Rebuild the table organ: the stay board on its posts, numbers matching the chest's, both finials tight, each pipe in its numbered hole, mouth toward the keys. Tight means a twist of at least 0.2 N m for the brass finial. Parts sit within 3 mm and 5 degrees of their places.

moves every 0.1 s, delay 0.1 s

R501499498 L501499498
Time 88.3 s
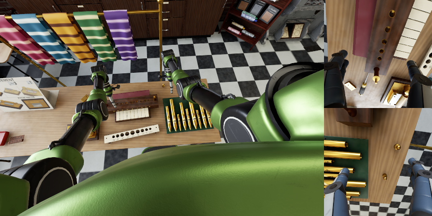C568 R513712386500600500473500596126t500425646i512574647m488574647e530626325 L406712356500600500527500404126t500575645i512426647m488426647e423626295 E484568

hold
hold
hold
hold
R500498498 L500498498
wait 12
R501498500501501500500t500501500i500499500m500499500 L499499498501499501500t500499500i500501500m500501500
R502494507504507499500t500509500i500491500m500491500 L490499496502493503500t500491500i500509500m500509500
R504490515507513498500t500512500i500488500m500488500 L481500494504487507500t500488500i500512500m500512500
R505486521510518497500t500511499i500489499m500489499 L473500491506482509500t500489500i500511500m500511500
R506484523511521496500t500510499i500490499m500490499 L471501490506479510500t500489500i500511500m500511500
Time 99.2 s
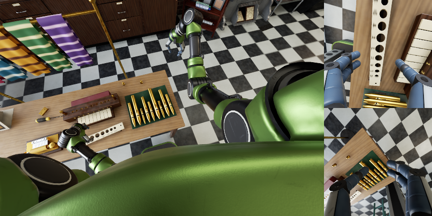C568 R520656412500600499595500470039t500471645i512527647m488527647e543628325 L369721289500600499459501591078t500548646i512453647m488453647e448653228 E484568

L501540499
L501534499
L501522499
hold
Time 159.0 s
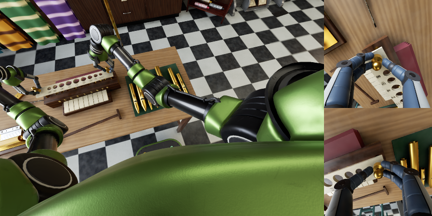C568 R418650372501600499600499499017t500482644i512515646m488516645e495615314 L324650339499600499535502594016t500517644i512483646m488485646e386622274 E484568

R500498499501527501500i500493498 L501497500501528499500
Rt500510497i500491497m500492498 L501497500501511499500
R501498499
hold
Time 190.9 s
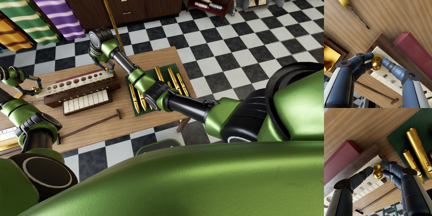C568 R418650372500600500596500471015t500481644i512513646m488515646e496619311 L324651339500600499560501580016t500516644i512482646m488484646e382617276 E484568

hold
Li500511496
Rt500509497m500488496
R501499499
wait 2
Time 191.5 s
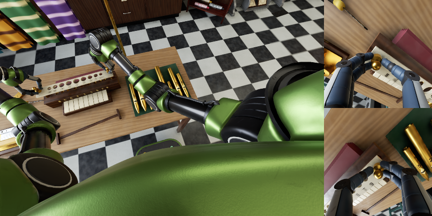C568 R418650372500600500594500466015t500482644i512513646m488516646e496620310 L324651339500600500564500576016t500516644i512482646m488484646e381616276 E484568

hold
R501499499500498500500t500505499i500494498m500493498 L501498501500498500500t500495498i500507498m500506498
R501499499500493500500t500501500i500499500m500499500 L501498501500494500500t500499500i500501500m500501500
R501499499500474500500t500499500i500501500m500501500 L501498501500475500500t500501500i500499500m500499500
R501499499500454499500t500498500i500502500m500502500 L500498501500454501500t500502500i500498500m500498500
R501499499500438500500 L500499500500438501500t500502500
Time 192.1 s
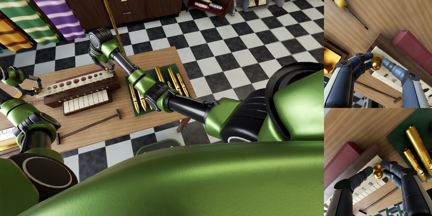C568 R418650372500600500597500475018t500480644i512514647m488517647e496619311 L324650339500600500558500582018t500517644i512481647m488483646e382617276 E484568

R501499498500431501500 L501499500500431500500i500499500
R501498498499429501500 L502498499501429500500
R501498498499433501500t500498501 L501498499501433501500t500498501i500505500m500499500
R501497498499453501500t500503500i500496499m500496499 L501498500501453501500t500499500i500503499m500502499
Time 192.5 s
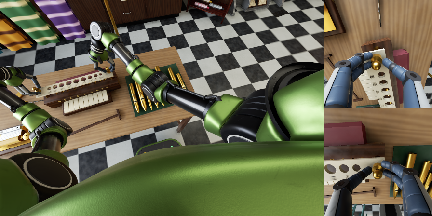C568 R418650372501600501589499547021t500478644i512515646m488518647e493609318 L324650339501600499487501599021t500518644i512480647m488481646e390626272 E484568

R501498497499480501500t500509497i500492497m500492497 L501498500501480501500t500494498i500507498m500506498
R502499498499515501500t500513495i500490496m500489496 L502498500500515501500t500489495i500509496m500510497
R502499499500543500500t500509497i500491497m500493498 L503498499500543501500i500510496
R502498500500561500500m500492498 L503498499500561500500t500491497i500510497
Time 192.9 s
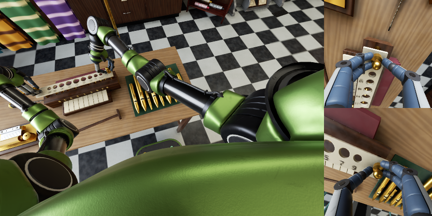C568 R418650372500600500573500569016t500481644i512513646m488515646e491605320 L324651339501600500461500592016t500516644i512482646m488485645e392628272 E484568

R501498499500569501500t500509497 L502498499500569500500t500494498i500508498m500504499
R501498499500571501500t500511496i500492497m500491497 L502498499501571500500t500493498
R501499499501567501500t500508497i500495498m500493497 L502497500501568499500t500494498i500507498
R501498499501547501500t500503499i500499499m500497499 L502497500502547499500t500498499i500503499m500502499
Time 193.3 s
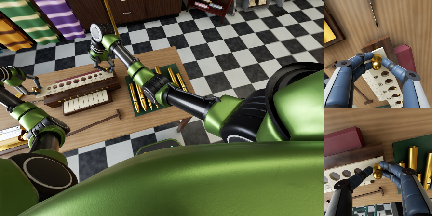C568 R418650372501600499600499499015t500481644i512510645m488515646e495617313 L324651339499600499536502593016t500516644i512482647m488484645e384619274 E484568

R500499498501521501500t500499500i500503501m500500499 L501498500501521499500t500501500i500500499m500500499
R500499497501486501500t500497501i500504501m500501500 L501498500501485500500t500503500i500499499m500498499
R500499497500457500500t500497500 L500498501500457500500
R501499498500439500500i500501500 L500499501500439500500
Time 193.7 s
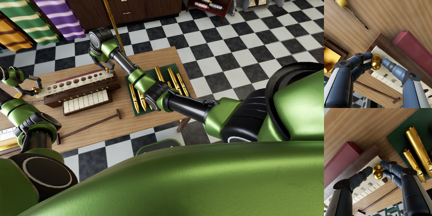C568 R418650372500600500597500475019t500479644i512513646m488517646e496619311 L324650339500600500557500582020t500517644i512480646m488483645e382617275 E484568

R501499499500431501500 L501499500500432500500m500501500
R501499499499429501500t500501500i500500499 L501499500501430500500
R501498499499433501500t500501501i500501500m500498500 L501498499501433501500t500499502i500499501m500501502
R501497498499453501500t500502501 L501498500501453501500m500502502
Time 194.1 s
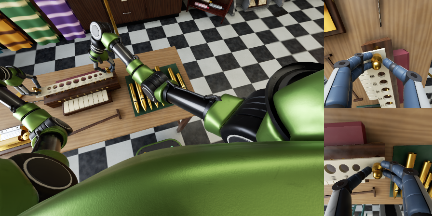C568 R418651372501600501588499547021t500478644i512514646m488517646e493609318 L324650339501600499488501599021t500519644i512480646m488482645e389626272 E484568

R501497497499480501500t500500501i500499500 L501498499501479501500t500498501
R502498498500515501500t500506498i500494498m500494498 L501498499500515501500t500495498i500506499m500504499
R501498499500543500500t500511496i500490497m500490497 L502499499500543501500t500490496i500511497m500508497
R501499499500561500500t500511496i500490497 L502499499500561501500
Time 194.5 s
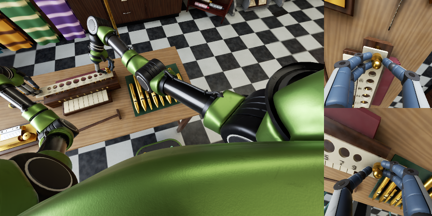C568 R418650372500600500568500573019t500479645i512514646m488516646e490601322 L324650339501600500455500589019t500517645i512480647m488484647e393628272 E484568

R501499499500569501500t500512496i500491497m500491497 L502498499501568500500t500491497i500509497
R501499499500571501500i500493498m500490496 L501497499501571500500t500490496i500511496m500505498
R501499498500568501500i500495498m500489496 L501497499501569499500t500489496i500512496m500505498
R501499498501549502500 L500496500502550499500t500490496
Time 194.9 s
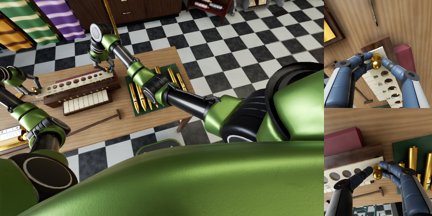C568 R418650372501600500600499509014t500481644i512509645m488515646e495615314 L324651339500600499525501597014t500515644i512481647m488487645e386622273 E484568

R500498497501527501500i500498499m500488495 L499496501502528500500i500513496
R499499497501511501500t500511496m500486495 Lt500491497i500512497
hold
Lt500492497m500503499
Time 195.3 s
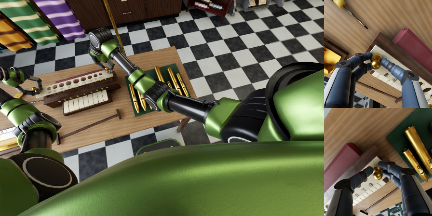C568 R418650373500600500595500467013t500482644i512508644m488516647e495620310 L325651339500600499563500577014t500514644i512480647m488488645e381616276 E484568

Lt500493497i500512496
R501499499 L501499499500500500500m500502499
Ri500498500m500485494 Lt500494498
hold
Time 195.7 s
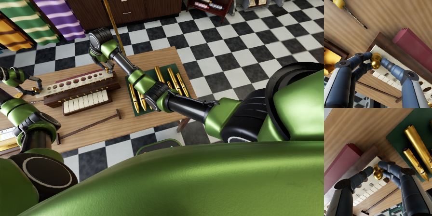C568 R418650373500600500594500466013t500482644i512508644m488516647e495620310 L325651339500600500564500577014t500514644i512480647m488488646e381616276 E484568

hold
R501499499 L501499499500500500500
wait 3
R501499499
Rt500510497m500484494
hold
hold
R500499498500499500500t500508498m500487495 L500498501500499500500t500494498i500509497m500501500
R500499497500494500500t500503499i500499500m500495498 L499496502500495500500t500498499i500504499m500501500
R500499496500475500500t500499500i500501500m500501500 L498496502500476500500t500501500i500499500m500499500
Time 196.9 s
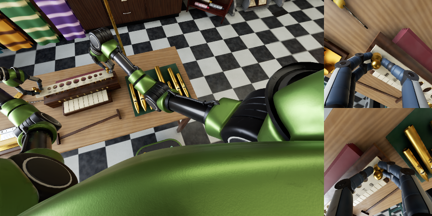C568 R418650373500600500594500467013t500482644i512508645m488517647e496620310 L325651338500600499563500578014t500515644i512480647m488488645e381616275 E484568

R500500496500453500500t500498500i500502500m500502500 L498497502501455501500t500502500i500498500m500498500
R500500496499437500500t500497500i500503500m500503500 L498497502501438501500t500503500i500497500m500497500
R500500497499430500500i500503500m500504500 L499497501501431501500t500503500i500496500m500498499
R500498498499429501500t500499499 L500498500501429501500t500503500i500499500m500499499
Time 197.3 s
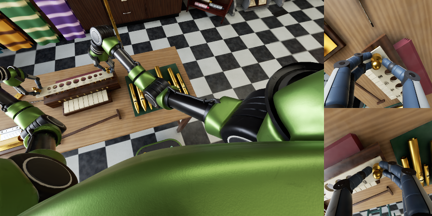C568 R418650372501600500600499508020t500478645i512512646m488518647e495616314 L324651339500600499527501596020t500518645i512478647m488484647e385622273 E484568

R501498498499433501500i500500499 L501498500501434501500i500501500
R501498498499452502500 L501499500501453501500t500501500i500502500m500500499
R501499497t500502500i500499499 L501500500501474501500
R502501498t500503500i500498499 L501501499t500501500m500498500
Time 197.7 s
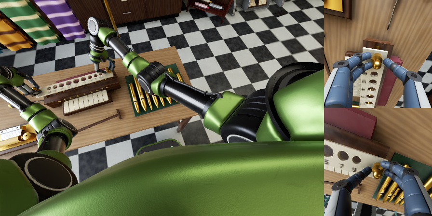C568 R418650372500600500564500576023t500477644i512515645m488521647e489599323 L324650339501600500451500587024t500520645i512477647m488483645e393628272 E484568

L502501499
Ri500497499
Lt500501500m500498501
hold
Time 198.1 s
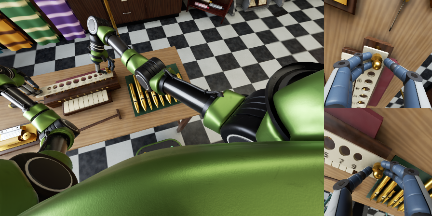C568 R418651372500600500561500579021t500479644i512515645m488521647e489599323 L324651339500600500447500585025t500521645i512478647m488481645e394629272 E484568

Ri500496499 L501500499
Rt500502500
Ri500496499
Ri500496499
hold
Ri500495499
R503498498t500502500 L500499499
R503498497t500498501i500502501m500491500 Lt500493501i500508500m500507501
Rt500503499i500498499m500495498 Lt500498500i500502500m500501500
Rt500515494i500489496m500487495 Lt500489496i500510497m500509497
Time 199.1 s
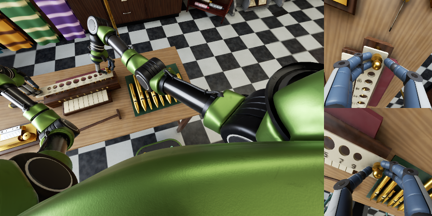C568 R418650372500600500561500579021t500479645i512515646m488520647e489599323 L323651339500600500447500585024t500520645i512479647m488481647e394629272 E484568

Rt500525488i500480491m500483491 L501499499t500480490i500518493m500517493
Rt500526487i500477489m500483492 Lt500473486i500524490m500522491
Rt500523489i500478490m500486494 Lt500475487i500522491m500520491
Rt500516494i500482493m500492498 Li500522491
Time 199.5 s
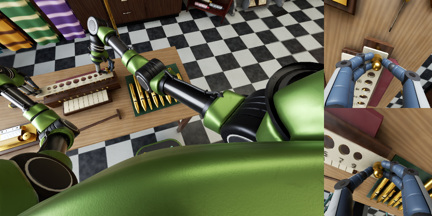C568 R418651371500600500561500579014t500483643i512515646m488512644e490600322 L324651339501600500447500585014t500515643i512483646m488486645e394629272 E484568

hold
Rm500492497
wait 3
R501497499500506500500 L501497499500507500500
R501497499500513500500 L501497499500513500500
R501497499500518500500 L501497499500518500500
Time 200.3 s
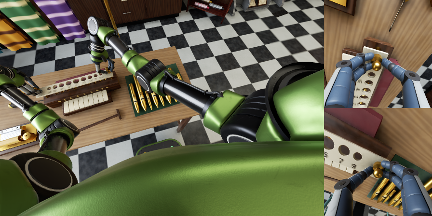C568 R418651371500600500566500575014t500482644i512515646m488512644e490601322 L324651339501600499452501588013t500515643i512483646m488487645e393628272 E484568

R501497499500520500500t500520491i500480491m500489495 L502497499501520500500
R501497499500521500500t500522490i500478490m500486494 L502497499501522500500
R502498499500520500500t500525488i500477489m500483493 L501497499501521500500
R502497499501515500500 L501497499501515500500
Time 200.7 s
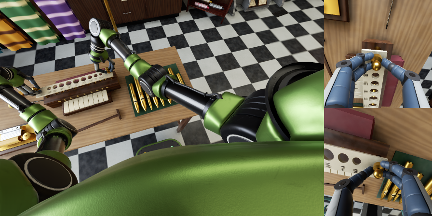C568 R418651371500600499579500561014t500482644i512513646m488513645e492605320 L324651339501600500470501596013t500515643i512483646m488487645e392628272 E484568

Li500524490m500517492
hold
hold
hold
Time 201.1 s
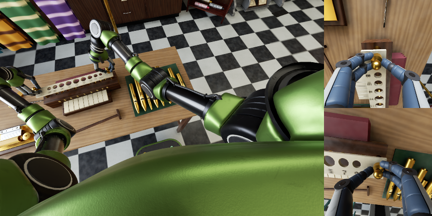C568 R418650371500600500585500553014t500482644i512512646m488514645e493608319 L324651339501600500480500598012t500514643i512482646m488489645e391627272 E484568

R502498498500506500500 L499497499500503501500
R502498498500512500500 L500497499500505500500
R502498498500517500500 L500497499500506500500
R502498498500519500500 L500497499501506500500
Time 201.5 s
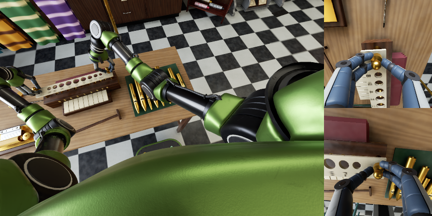C568 R418650371500600500589500546014t500482644i512512646m488514645e493609318 L324651339500600499482501598012t500514643i512482646m488489645e391627272 E484568

R502498498500519500500i500480490m500481491 L500497499501506500500
R502498497500519500500 L499497499501507500500
R502498496500519500500 L499498499501507500500
R502499496500519500500i500483491m500479490 L499498499501506500500t500477488i500526489m500515493
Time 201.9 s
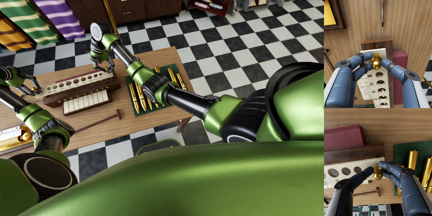C568 R417650372500600500597500526013t500482644i512509645m488515646e494613316 L324651339501600499489501599012t500514643i512481646m488489645e390626272 E484568

R502499496500514500500
hold
Rt500522489i500491495m500475488
Rt500518492i500489495m500475489 L499498499500501500500
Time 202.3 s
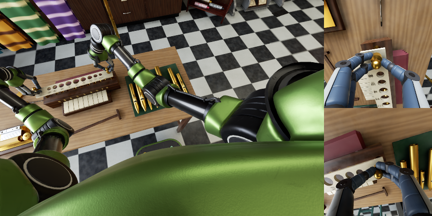C568 R417649372499600501599501511004t500488641i512504643m488515645e495615314 L324651339501600500492500600011t500514643i512481646m488491645e389626272 E484568

Li500527488m500513494
Rt500521490i500488494m500480493
hold
hold
L501499499500500500500
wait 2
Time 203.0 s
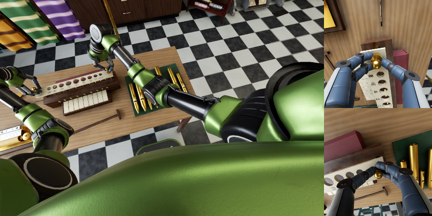C568 R417649372500600501599500511004t500488642i512504644m488514645e494615314 L324651339500600499493501600011t500514643i512481646m488491645e389626272 E484568

hold
L501499499
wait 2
Lt500478489m500511495
Rt500520489i500488493 Lt500484493i500520492m500508496
R502504495499499500500t500512494i500496496m500487495 L499498499t500495498i500506498m500502499
R502504496499498500500t500498501i500509501m500499500 L498497499501500500500t500501500i500499500m500499500
Rt500489503i500517503m500507502 Lt500502500i500498500m500498500
R502504496499495500500t500487504i500519504m500508502 L499497498501497500500t500503500i500497500m500498500
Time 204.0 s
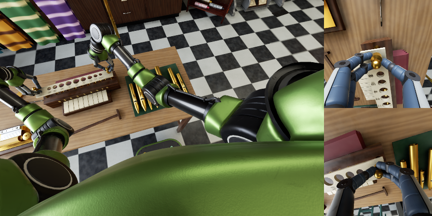C568 R417649372500600500599500512010t500486643i512511644m488516645e494615315 L324651339501600500493500600016t500516643i512479646m488489645e389626272 E484568

R502504497500483500500t500488503i500512502m500508502 L499498499500490500500m500498500
R502502498500470500500t500493502m500504501 L499498499500481500500t500502500i500499500m500498499
R501499499500460500500t500499500i500501500m500501500 L499498500500476501500i500502500
R502499498500456500500t500502500 L500498499500473501500i500502500
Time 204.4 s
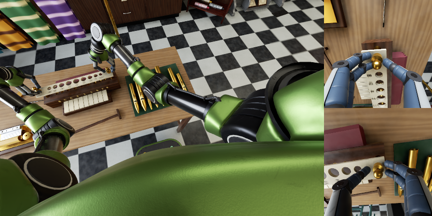C568 R418650372500600500595500533031t500474646i512522647m488523647e494613316 L324651339501600500480500598021t500519643i512477646m488486645e390626272 E484568

R501498498500455500500m500499500 L501499499500473501500
R502499498499458500500 L501499499500474500500t500499500m500503499
R501499498499471500500 L501500499500482500500
R502500498 L501501500t500498500
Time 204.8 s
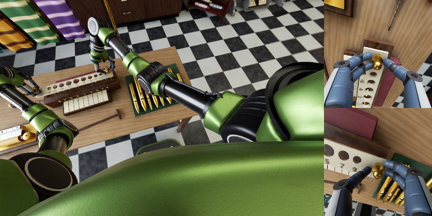C568 R418650372500600500568500574028t500477646i512522647m488522647e490602321 L324651339501600500452500587020t500519644i512479646m488485645e393628272 E484568

R502501498 Lm500504499
R502501499 L501501499t500498499
R502501499 L501501499m500504499
Lm500504499
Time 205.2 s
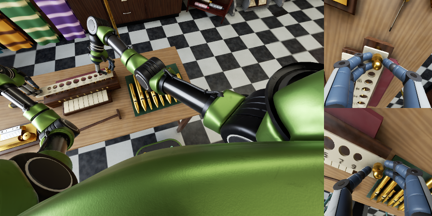C568 R418651372500600500561500579028t500477646i512522647m488522647e489598323 L324651339500600500447500585019t500518643i512479646m488486645e394629273 E484568

R502500499500500500500 Lm500505498
hold
Rt500500499
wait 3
Lt500498500i500499501m500505499
R501500499t500500501
R501501498
Lt500497499
hold
Lm500505498
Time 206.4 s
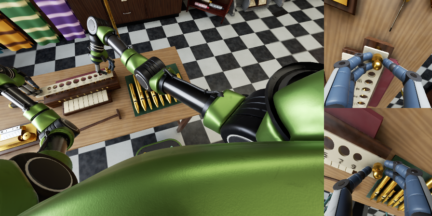C568 R417651372500600500561500579027t500477645i512522647m488522647e488598323 L323651339500600500447501585018t500518643i512479646m488486645e393629273 E484568

hold
Rt500499500 Lm500506498
hold
R502500499 L501500499
R503499498t500500501i500499500m500498500 L500499499t500501500m500501500
Rt500509500i500491500m500490500 Lt500504502i500508501m500498501
Rt500506498i500495499m500495498 Lt500498500i500504499m500502500
Rt500519492i500486495m500486494 L500499498t500486495i500512496m500511496
Rt500526486i500480491m500481491 Lt500475488i500519491m500520491
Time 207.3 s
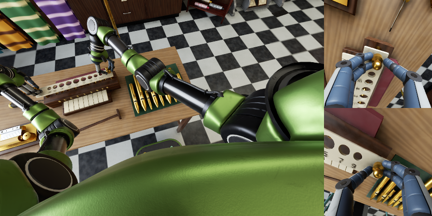C568 R418651371500600500561500579018t500481646i512517647m488516647e489599323 L323651339500600500447501585019t500520644i512482647m488485646e393628273 E484568

R502498500t500527486i500479491m500481492 Lt500475487i500519491m500521490
Lt500475487i500520491m500521490
Rm500485493 Lt500476488i500520492
Lm500520491
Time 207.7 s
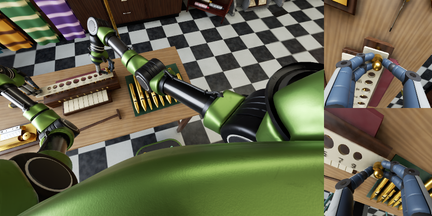C568 R418651371501600500561500579013t500483644i512516645m488512644e489599323 L324651339501600500447501585013t500516643i512484645m488488645e394629272 E484568

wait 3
R501497500500507501500 L501497499501505501500
R501497501500514501500 L501497499501510501500
R501497501500519501500 L501497499501514500500
R501497501500521500500 L501497499500515500500
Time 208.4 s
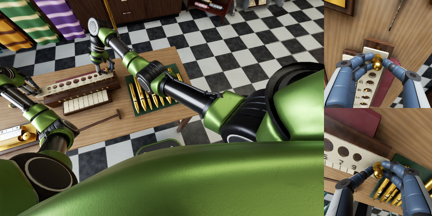C568 R418651371500600499568500573013t500484644i512515645m488512644e490601322 L324651339500600500453500588013t500516643i512484645m488489645e394629272 E484568

R501497501501522500500 L500497500500516500500
R501497501501523500500 L500497500500516500500
R502497501501523500500 L500497499501516500500
R502497500500522500500m500483493 L500498499501515500500
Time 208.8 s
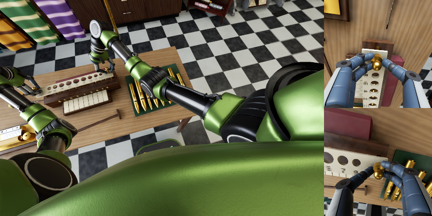C568 R418651371500600500585500553013t500484644i512514645m488513645e493609319 L324651339501600499471501596013t500516643i512483645m488489645e392627272 E484568

R502497500500516501500 L500498499501511501500
L499498499501507501500
hold
Ri500483492m500481492
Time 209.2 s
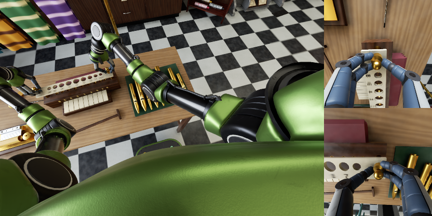C568 R418651371499600500591501541013t500484644i512513645m488513645e494611317 L324651339500600499480501598012t500515643i512482645m488490645e391627272 E484568

Li500523491
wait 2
R502497500500504500500 L499498499501505500500
R502497500500507500500 L499498499501509500500
R502497500500510500500 L499498499501512500500
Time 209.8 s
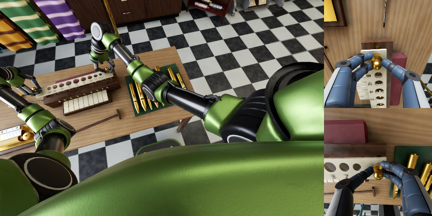C568 R417651371500600499592501539012t500484644i512513645m488514645e494611317 L324651339500600499484501599012t500515643i512482645m488491645e390627272 E484568

R502497500501510500500 L499498499501513500500
hold
Li500522491m500514492
R502497499500503500500
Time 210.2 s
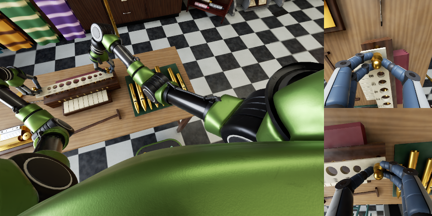C568 R417651371500600500595500532012t500484644i512513645m488514645e494613316 L325651339501600499494501600010t500514643i512482646m488493644e389626272 E484568

hold
Lt500477488i500526489m500510495
Rm500480490 Li500524491m500506498
Li500526489
L497498499
L501499499500500500500
Li500527489
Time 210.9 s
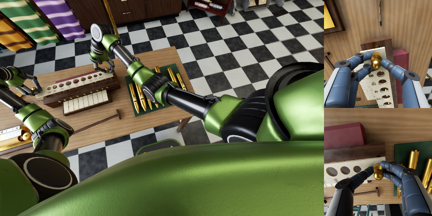C568 R417651371500600500595500531013t500484644i512513645m488514645e494613316 L325651339501600500495500600007t500513642i512480646m488498642e389626272 E484568

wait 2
L501498499i500526489m500505498
hold
Li500528488m500504498
hold
L501498499500500500500
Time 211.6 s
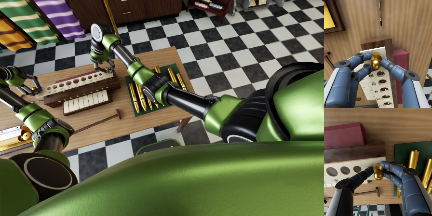C568 R418651371500600500595500531013t500484644i512513645m488514645e494613316 L325651339501600499495501600007t500513642i512481646m488498642e390626272 E484568

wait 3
L499498499501500500500t500482491i500523491m500503499
Rt500525488m500479490 L498497499t500493497i500509497m500501499
Lt500501500i500499500m500499500
L497498498501498501500t500502500i500498500m500498500
L498498498501491501500t500503500i500498500m500497500
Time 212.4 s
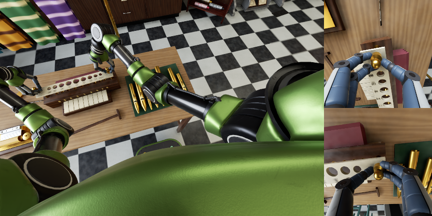C568 R417651371500600500595500531013t500484644i512513645m488514645e494613316 L325651339501600499495501600011t500515643i512479646m488496643e389626272 E484568

L498498498501482501500t500503500i500498500m500497500
L498498499500475500500i500498500
L498498498500472500500t500501500i500498500m500497500
L498498498500471501500t500499500i500498500
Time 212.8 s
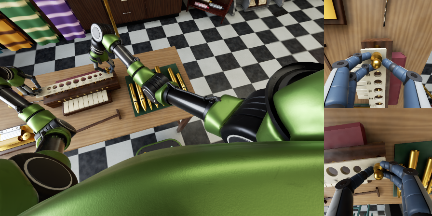C568 R417651371500600500595500531013t500484644i512513645m488514645e494613316 L325651339501600500475500597016t500518643i512477646m488494643e391627272 E484568

L498498498500472501500m500499500
L498498498500480501500
L498498497
Li500502500
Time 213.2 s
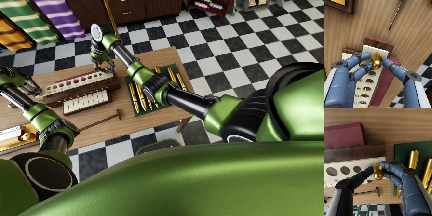C568 R417651371500600499595500531013t500484644i512513645m488514645e494613316 L324651339501600500449500586017t500517643i512475646m488491643e394629272 E484568

Li500504500m500502500
hold
Lt500505503i500505501m500498504
L498499497i500510501
